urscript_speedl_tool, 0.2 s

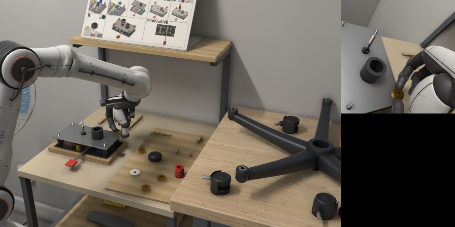R -187 729 1322, -2 100 4, -47 -5 88, 8, tips 20 45 155, 28 86 157, 9 63 98, -14 58 89, -31 58 80. Base. Camera 785, 0 44 90, 100 -1 0

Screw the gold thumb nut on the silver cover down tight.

speedl(in_tool([0.000, 0.000, 0.000, 0.00, 0.00, 0.00]), a=5)
rq_move(255)
set_thumb([0.001, -0.016, 0.005])
set_index([-0.011, 0.017, 0.005])
set_middle([0.000, 0.000, 0.006])
set_ring([0.000, 0.000, 0.000])
set_little([0.000, 0.000, 0.000])
set_base([0.000, 0.000, 0.00])
